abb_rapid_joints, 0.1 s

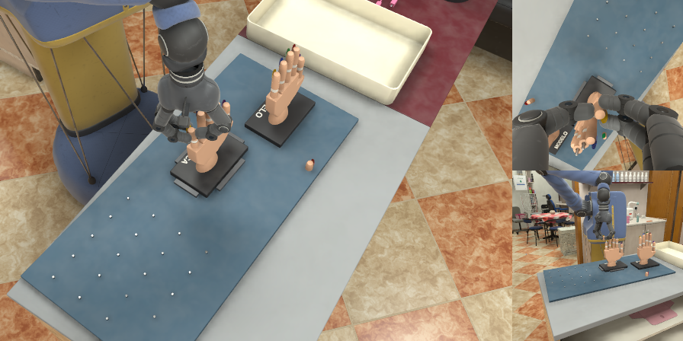R joints 130 27 -118 111 -69 28 -55, 704 -94 226, 2 0 -100, -70 -71 -2, 4, tips 0 -15 158, 15 10 159, -15 13 160. Torso joints 613. Camera 1225 -416 1101, -37 36 -85, 63 78 6
MoveAbsJ [129.8,27.0,-118.1,111.0,-69.4,28.1,-54.7], vmax, fine, tool0;
g_MoveTo 4.4;
Set_thumb [0.0,-15.1,157.6];
Set_index [15.2,10.3,159.0];
Set_middle [-15.2,13.4,159.9];
Set_torso [612.6];

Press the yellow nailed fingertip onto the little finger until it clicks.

MoveAbsJ [130.6,26.6,-116.1,112.6,-70.4,29.8,-50.8], vmax, fine, tool0;
g_MoveTo 0.0;
Set_thumb [0.0,-7.9,153.4];
Set_index [15.2,5.9,156.6];
Set_middle [-15.2,4.3,155.1];
